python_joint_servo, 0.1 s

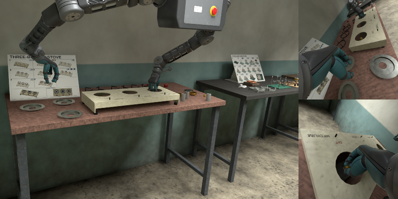R joints 49 35 -92 74 106 -54 -98, 401 -136 54, 1 -1 -100, -50 87 -1, 6, tips 15 36 124, 24 57 125, 6 57 125, -10 42 57. L joints 46 70 -75 60 135 -59 -100, 464 537 178, -1 0 -100, -42 91 0, 27, tips 15 -26 125, 24 -68 125, 6 -68 125, -10 -40 66. Torso joints 588. Base. Camera -932 943 490, 76 -59 -27, -60 -80 6
right.servo_j([0.853, 0.616, -1.613, 1.286, 1.849, -0.937, -1.716])
right.gripper.move(0.006)
right.move_thumb(0.015, 0.036, 0.124)
right.move_index(0.024, 0.057, 0.125)
right.move_middle(0.006, 0.057, 0.125)
right.move_ring(-0.010, 0.042, 0.057)
left.servo_j([0.799, 1.223, -1.309, 1.045, 2.348, -1.033, -1.750])
left.gripper.move(0.027)
left.move_thumb(0.015, -0.026, 0.125)
left.move_index(0.024, -0.068, 0.125)
left.move_middle(0.006, -0.068, 0.125)
left.move_ring(-0.010, -0.040, 0.066)
torso.move(0.588)
base.move(0.000, 0.000, 0.000)

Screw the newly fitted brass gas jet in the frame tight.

right.servo_j([0.809, 0.736, -1.622, 1.451, 1.760, -0.615, -1.294])
right.gripper.move(0.000)
right.move_thumb(0.017, 0.051, 0.119)
right.move_index(0.023, 0.050, 0.122)
right.move_middle(0.006, 0.052, 0.122)
right.move_ring(-0.010, 0.042, 0.056)
left.servo_j([0.800, 1.221, -1.308, 1.043, 2.347, -1.034, -1.750])
